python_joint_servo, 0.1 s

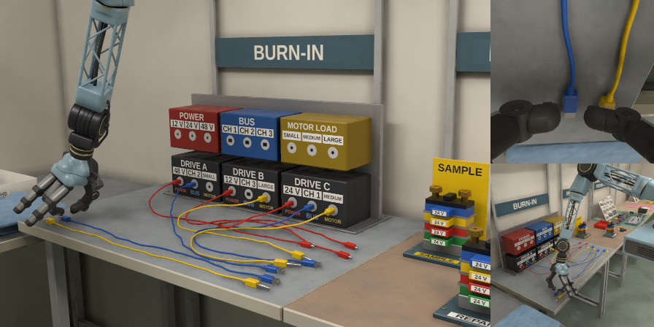R joints 2 70 28 111 -32 7 -147, 527 308 875, -13 36 -92, -98 -16 8, 20, tips 0 -23 157, 30 125 157, 0 21 160, -30 125 157. Torso joints 773. Camera -127 -1266 1330, 62 76 -20, 77 -63 -3
arm.servo_j([0.035, 1.226, 0.480, 1.942, -0.563, 0.114, -2.561])
arm.gripper.move(0.020)
arm.move_thumb(0.000, -0.023, 0.157)
arm.move_index(0.030, 0.125, 0.157)
arm.move_middle(0.000, 0.021, 0.160)
arm.move_ring(-0.030, 0.125, 0.157)
torso.move(0.773)

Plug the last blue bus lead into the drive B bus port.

arm.servo_j([0.029, 1.257, 0.471, 1.919, -0.577, 0.110, -2.568])
arm.gripper.move(0.019)
arm.move_thumb(0.000, -0.022, 0.157)
arm.move_index(0.030, 0.125, 0.156)
